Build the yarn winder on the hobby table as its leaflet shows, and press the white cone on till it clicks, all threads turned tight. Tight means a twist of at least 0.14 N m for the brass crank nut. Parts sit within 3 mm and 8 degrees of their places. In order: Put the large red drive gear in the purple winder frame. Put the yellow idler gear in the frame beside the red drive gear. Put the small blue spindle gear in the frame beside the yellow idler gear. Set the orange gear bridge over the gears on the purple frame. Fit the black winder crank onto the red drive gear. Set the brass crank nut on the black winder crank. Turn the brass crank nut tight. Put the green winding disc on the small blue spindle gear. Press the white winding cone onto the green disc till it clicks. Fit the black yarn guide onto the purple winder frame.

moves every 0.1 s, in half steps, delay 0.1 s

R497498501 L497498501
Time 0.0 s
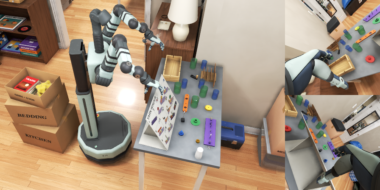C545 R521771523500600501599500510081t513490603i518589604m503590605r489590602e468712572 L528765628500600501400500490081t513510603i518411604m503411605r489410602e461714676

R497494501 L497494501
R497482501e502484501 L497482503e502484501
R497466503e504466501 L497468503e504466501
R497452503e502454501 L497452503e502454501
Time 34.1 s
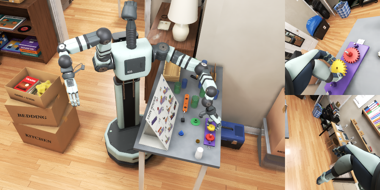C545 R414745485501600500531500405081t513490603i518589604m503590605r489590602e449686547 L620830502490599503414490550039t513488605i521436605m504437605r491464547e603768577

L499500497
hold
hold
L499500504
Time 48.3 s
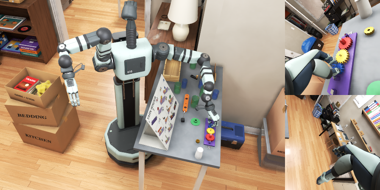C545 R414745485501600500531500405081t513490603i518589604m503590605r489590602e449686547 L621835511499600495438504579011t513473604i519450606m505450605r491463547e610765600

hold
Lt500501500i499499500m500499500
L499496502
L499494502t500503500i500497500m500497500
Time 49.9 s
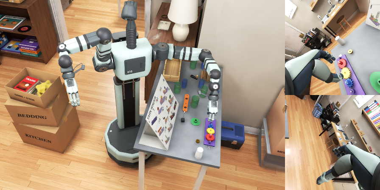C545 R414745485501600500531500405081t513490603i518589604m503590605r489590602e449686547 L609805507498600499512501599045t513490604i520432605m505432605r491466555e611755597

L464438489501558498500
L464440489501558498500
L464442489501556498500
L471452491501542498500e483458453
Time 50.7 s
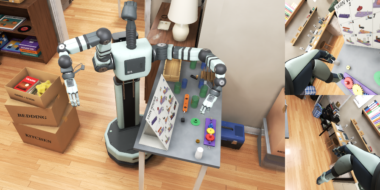C545 R413745485501600500531500405081t513490603i518589604m503590605r489590602e449687547 L599788503500600500561500579045t513490604i520432605m505432605r491466555e606743583

hold
B499500501
B491504511
B478510527
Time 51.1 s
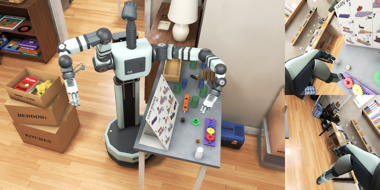C545 R415746484501600500532500405081t513490603i518589604m503590605r489590602e450687548 L600789505500600500560500580045t513490604i520432605m505432605r491466555e607743586

B465516542
B459518549
B463516544
B475511530
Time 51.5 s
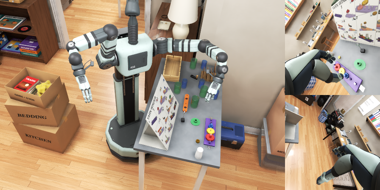C545 R433744497501600499544499410081t513490603i518589604m503590605r489590602e459686562 L615788541500600499549501587045t513490604i520432605m505432605r491466555e610743620

hold
hold
hold
hold
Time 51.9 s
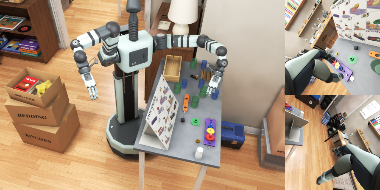C545 R434746494501600501546500411081t513490603i518589604m503590605r489590602e460687563 L615789542500600501548500588045t513490604i520432605m505432605r491466555e609743623

hold
hold
hold
hold
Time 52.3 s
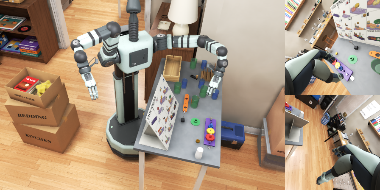C545 R435745497501600500546499411081t513490603i518589604m503590605r489590602e460687564 L616788545500600499548501588045t513490604i520432605m505432605r491466555e610743624

hold
hold
hold
Le498490499
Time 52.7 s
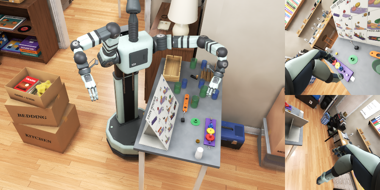C545 R435745496501600500546500411081t513490603i518589604m503590605r489590602e460687563 L616789543500600500548500588045t513490604i520432605m505432605r491466555e609743624

L499496504e497476508
Le495468507
Le495468509
Le493466508
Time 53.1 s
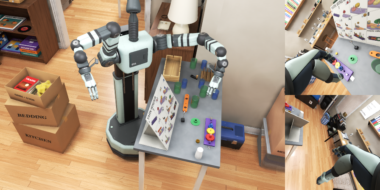C545 R435745496501600500546500411081t513490603i518589604m503590605r489590602e460687563 L616788543500600500548500588045t513490604i520432605m505432605r491466555e609738626

Le492466505
Le492468505
L499496502498500499500e490468503
Le487464500
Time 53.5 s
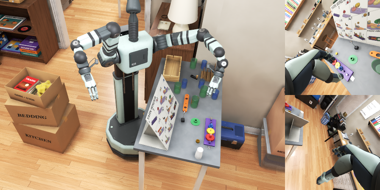C545 R435745496501600500546500411081t513490603i518589604m503590605r489590602e460687563 L616788544500600500548500588045t513490604i520432605m505432605r491466555e607731628

Le487468500
Le487468495
Le485468494
Le484468492
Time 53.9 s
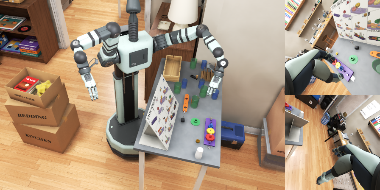C545 R435745496501600500546500411081t513490603i518589604m503590605r489590602e460687563 L616788543500600500548500588045t513490604i520432605m505432605r491466555e604723628

Le483470487
Le482470485
L497498501e481472482
Le480474480
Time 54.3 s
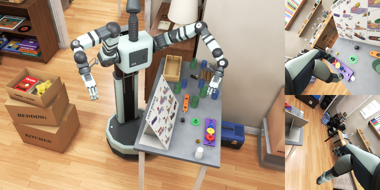C545 R435745496501600500546500411081t513490603i518589604m503590605r489590602e460687563 L616789544499600500548500588045t513490604i520432605m505432605r491466555e600717625

Le479476475
Le478478473
L497496501499500497500e479482471
Le479486469
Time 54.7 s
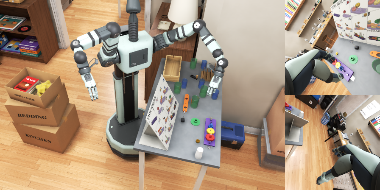C545 R435745496501600500546500411081t513490603i518589604m503590605r489590602e460687563 L616788544500600500547500588045t513490604i520432605m505432605r491466555e595711620

hold
hold
hold
L497502501500502500500
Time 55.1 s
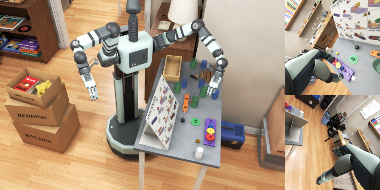C545 R435745496501600500546500411081t513490603i518589604m503590605r489590602e460687563 L616788543500600500547500588045t513490604i520432605m505432605r491466555e594710618

L488510498500508500500
L476522495500518500500
L460540494500534500500
L448554491500550500500
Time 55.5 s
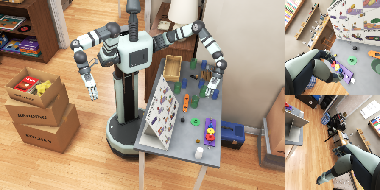C545 R435745496501600500546500411081t513490603i518589604m503590605r489590602e460687563 L611793543500600500559500581045t513490604i520432605m505432605r491466555e594713615

L443562494500558500500
L441562499500558500500
L440562506500560500500
L441562510500560500500
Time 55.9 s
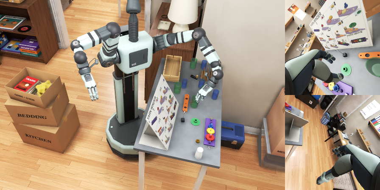C545 R435745496501600500546500411081t513490603i518589604m503590605r489590602e460687563 L599807542500600500587500549045t513490604i520432605m505432605r491466555e594721604

L444562518500560500500
L445562527500560500500
L450558537500558500500
L456554545500558500500
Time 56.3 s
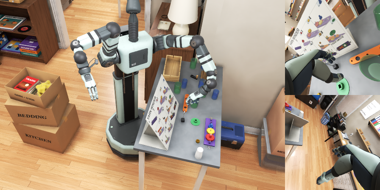C545 R435745496501600500546500411081t513490603i518589604m503590605r489590602e460687563 L588820547500600500600500507045t513490604i520432605m505432605r491466555e590727593

L465548555502554501500
L477542557502546501500
L488534543500528500500
L496526522
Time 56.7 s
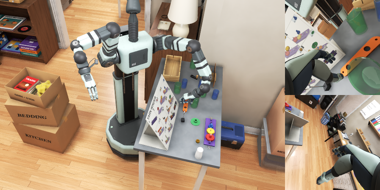C545 R435745496501600500546500411081t513490603i518589604m503590605r489590602e460687563 L583829558499600500597501475045t513490604i520432605m505432605r491466555e584729586

L500514506
hold
L499500502
hold
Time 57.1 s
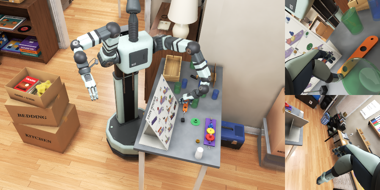C545 R435745496501600500546500411081t513490603i518589604m503590605r489590602e460687563 L583832558499600500597501475045t513490604i520432605m505432605r491466555e584731585

L499500502
L499512502
L500526504
L502540505
L502546505500498500500
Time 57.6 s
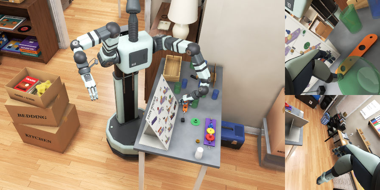C545 R435745496501600500546500411081t513490603i518589604m503590605r489590602e460687563 L583837559499600500597501475045t513490604i520432605m505432605r491466555e585735584

L501540503
L499528502
L499514502
hold
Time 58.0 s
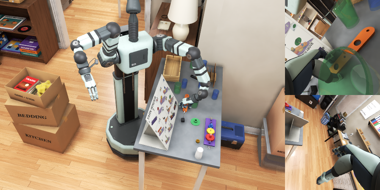C545 R435745496501600500546500411081t513490603i518589604m503590605r489590602e460687563 L583843559499600500597501476045t513490604i520432605m505432605r491466555e586740583

hold
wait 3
L500500504
hold
Li500501500
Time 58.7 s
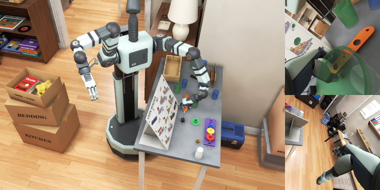C545 R435745496501600500546500411081t513490603i518589604m503590605r489590602e460687563 L584843559499600500597501476045t513490604i520432605m505432605r491466555e586740583

L501500503
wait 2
Lt500496500i500504500m500503500
Lt500495500i500505500m500505500
Lt500495500i500505500
Lt500496500i500505500m500504500
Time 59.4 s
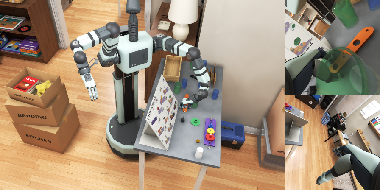C545 R435745496501600500546500411081t513490603i518589604m503590605r489590602e460687563 L584843559499600500597501476039t513486604i520434605m505435605r491466555e586740583

Lt500496500i500505500m500504500
Lt500496500i500505500m500504500
Lt500496500i500505500m500504500
Lt500496500i500505500m500504500
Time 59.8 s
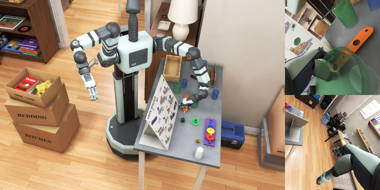C545 R435745496501600500546500411081t513490603i518589604m503590605r489590602e460687563 L584843559499600500597501476031t513483605i520439605m505440605r491466555e586740583

Lt500501500i500505500m500499500
Lt500494499i500503499m500502499
Lt501481495i499509498m500508497r500500498
Lt503469489i498514496m499514495
L499498502t504467487i498516495m499515494r500500497
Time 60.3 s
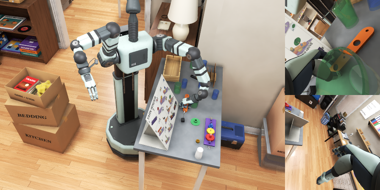C545 R435745496501600500546500411081t513490603i518589604m503590605r489590602e460687563 L584843559499600500597501476027t513481604i520441605m506441605r491466554e586740583

L499494502i498518495m499516494
L499484502r500500498
L499474502t503469487r500500498
L497462501r500500498
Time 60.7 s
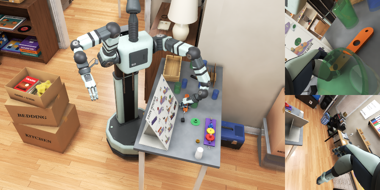C545 R435745496501600500546500411081t513490603i518589604m503590605r489590602e460687563 L584841559499600500597501476026t513480604i520441605m505441604r491466552e586738584

L497452501
L497440501r500499498
L499432502
L499430502
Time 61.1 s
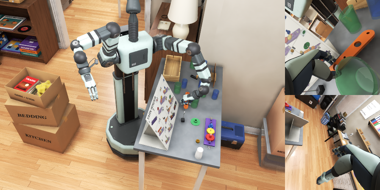C545 R435745496501600500546500411081t513490603i518589604m503590605r489590602e460687564 L584831559499600500597500475026t513480604i520441606m505441604r491466550e584728586

L499436504r500499498
L499444504
L499458502
L499474502
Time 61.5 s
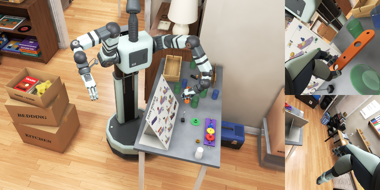C545 R435745496501600500546500411081t513490603i518589604m503590605r489590602e460687563 L584818559500600500597500475026t513480604i520441606m505441605r491465548e583720590

hold
hold
hold
L493490491500490500500
